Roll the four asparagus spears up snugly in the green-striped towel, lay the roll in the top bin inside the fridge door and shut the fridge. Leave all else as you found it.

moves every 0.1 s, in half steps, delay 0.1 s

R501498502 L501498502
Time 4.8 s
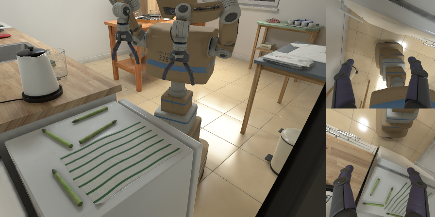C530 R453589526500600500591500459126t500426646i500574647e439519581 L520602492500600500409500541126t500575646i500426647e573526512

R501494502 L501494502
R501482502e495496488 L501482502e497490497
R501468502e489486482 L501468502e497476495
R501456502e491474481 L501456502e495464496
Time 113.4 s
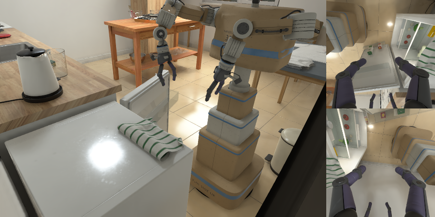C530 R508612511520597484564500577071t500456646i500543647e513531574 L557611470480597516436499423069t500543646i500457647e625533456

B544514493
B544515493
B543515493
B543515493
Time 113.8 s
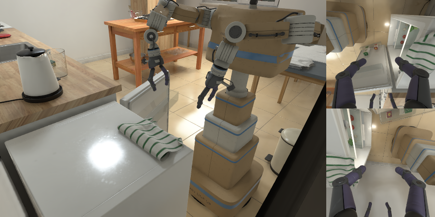C530 R498612495520597483566500576071t500456646i500543647e503531558 L546612453480597517434500425069t500543646i500457647e613533439

B543515493
B543515493
B542514493
B540514493
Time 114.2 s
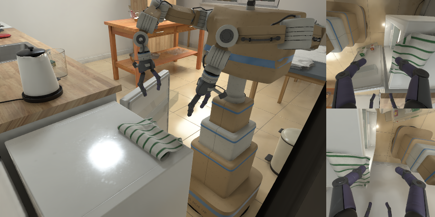C530 R487612480520597483567500574071t500456646i500543647e494531543 L535611437480597517433499426069t500543646i500457647e602533421

B539513493
B538513494
B537513494
B533511495
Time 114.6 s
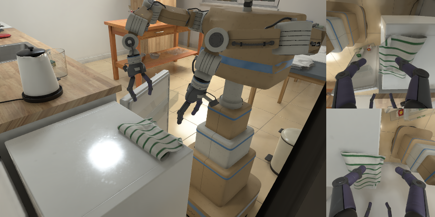C530 R477611467519597482569500573071t500456646i500543647e485531530 L524611423481597517431499427069t500543646i500457647e591533406

B532511495
B529510495
B527509495
B525509496
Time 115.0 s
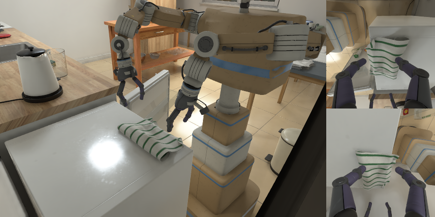C530 R469612456519597482570500572071t500456646i500543647e478531519 L515612412481597518430500428069t500543646i500457647e582533393

B522508497
B520507497
B517505497
B514505497
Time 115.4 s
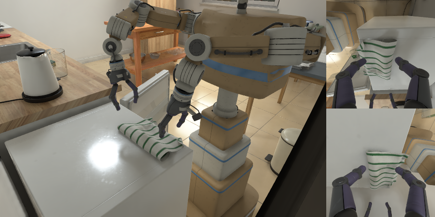C530 R463612449519597482570500571071t500456646i500543647e473531512 L509612404481597518429500429069t500543646i500457647e575533385

B510504498
B507502499
B504501500
hold
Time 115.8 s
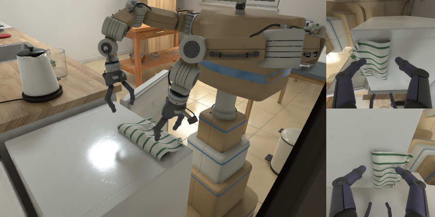C530 R460612445519597482571500571071t500456646i500543647e471531508 L505612400481597518429500430069t500543646i500457647e572533380

hold
R504532499 L498532501
R504566493 L492566500500502500500
R503578490500502500500 L490578499
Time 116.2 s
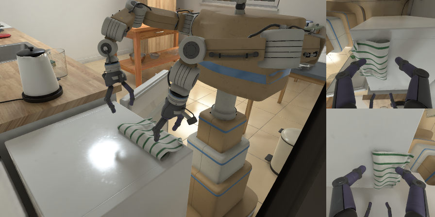C530 R460614445519597482571500571071t500456646i500543647e470532507 L505614400481597518429499430069t500543646i500457647e571535380

R504572493 L492572500
R507558496 L494558505
R509542496 L498542506
R507532498 L498532506
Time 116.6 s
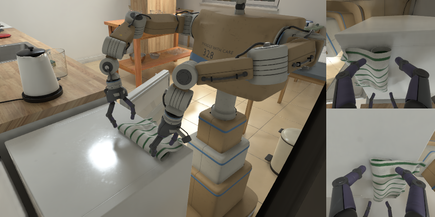C530 R461630443519597482571499570071t500456646i500543647e471542503 L502630400482597519428500430069t500543646i500457647e567544383

R507528498 L498528506
R504516499 L499516504500500500500
R506504502
hold
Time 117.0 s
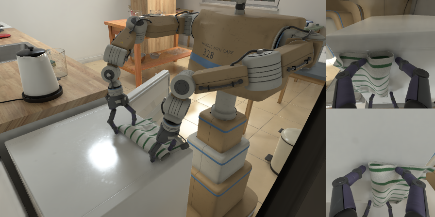C530 R461636442519597482571499570071t500456646i500544647e472547502 L502636400482597518428500430070t500543646i500457647e566548384

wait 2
L504498501
Rt500505500i500495500 Lt500495500i500505500
hold
Lt500495500i500505500
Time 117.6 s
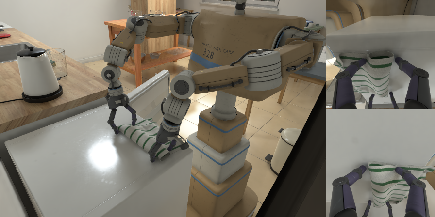C530 R461636442519597482571499570070t500457646i500543646e472547502 L502636401482597519428500430069t500543646i500457647e566548384

Rt500505500i500495500 Lt500495500i500505500
Rt500505500i500495500 Lt500495500i500505500
Rt500505500i500495500 Lt500495500i500505500
Rt500505500i500495500 Lt500495500i500505500
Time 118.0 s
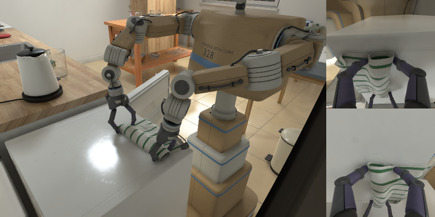C530 R462636442518597481571500570059t500463646i500538646e472547502 L502636400482597519428500430056t500535646i500463646e566549384

Rt500505500i500495500 Lt500495500i500505500
Rt500505500i500495500 Lt500495500i500505500
Rt500505500i500495500 Lt500495500i500505500
Rt500505500i500495500 Lt500495500i500505500
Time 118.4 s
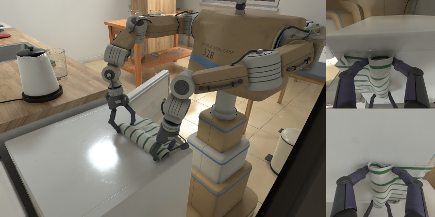C530 R461636442518597481571500570050t500467646i500534646e472547502 L502636400482597519428500430046t500529646i500467646e566548384

Rt500506500i500495500 Lt500495500i500505500
Rt500506500i500495500 Lt500495500i500499500
Rt500506500i500495500 Lt500495500
Rt500506500i500495500 Lt500495500i500498500
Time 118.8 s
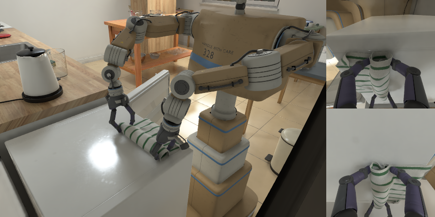C530 R461636442518596481571500570040t500473646i500529646e472547502 L502636400482597518428500430037t500523646i500470646e566548384

Rt500506500i500495500 Lt500495500
Rt500506499i500495500 Lt500495500
Rt500506499i500495500 Lt500495500
Rt500506500i500495500 Lt500495500
